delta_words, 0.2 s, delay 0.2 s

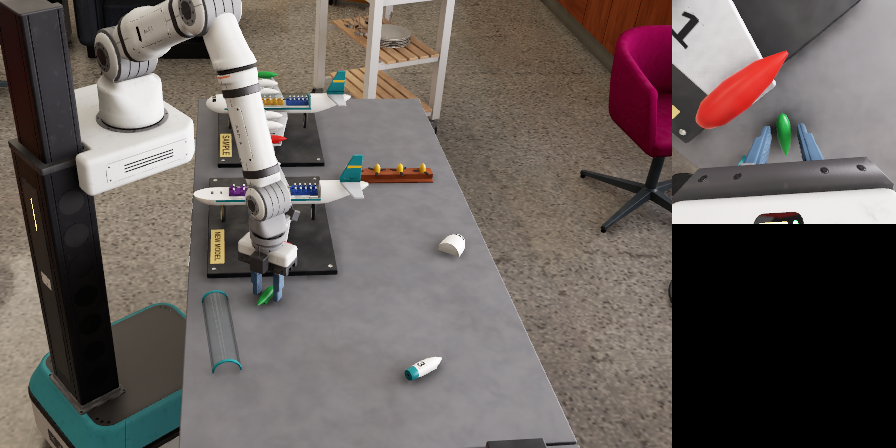R -88 1054 1323, 0 100 0, 90 0 -43, 37. Base. Camera 1073, 3 55 83, 100 -5 0

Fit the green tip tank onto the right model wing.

R down 3 tipaway 0 close 37 B500500500
